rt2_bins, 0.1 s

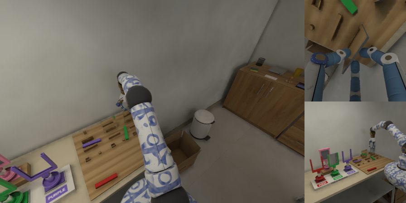R 648 -155 982, 0 0 -100, 100 -1 0, 20, tips 0 -18 146, 15 9 146, -16 9 147. Base. Camera 9 101 1618, 62 -45 -65, -59 -81 0

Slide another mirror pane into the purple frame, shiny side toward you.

0 128 128 127 128 128 128 219 128 128 128 128 128 128 128 128 128 128 128 128
